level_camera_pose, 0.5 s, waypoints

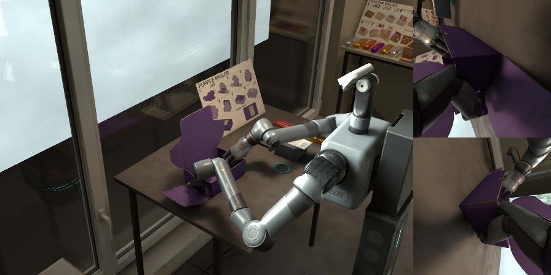R 108 1236 1788, -41 82 39, -67 2 -74, 8, tips 17 43 122, 25 68 124, 6 68 124, -14 67 121. L -61 1245 1632, -62 71 32, -63 -22 -74, 4, tips 15 -29 108, 25 -53 108, 6 -45 63, -14 -43 56. Camera 1263, 0 53 85, 100 0 0
R527809697459582539433502426008t500500500i500500500m500500500r500500500 L485811658438571532437478426004t500500500i500500500m500500500r500500500

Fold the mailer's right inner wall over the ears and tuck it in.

R527811698458582540434503425005t499503499i500499500r500499500 L485811658438572532437478426010t504502499i501492501m500501510r500502509
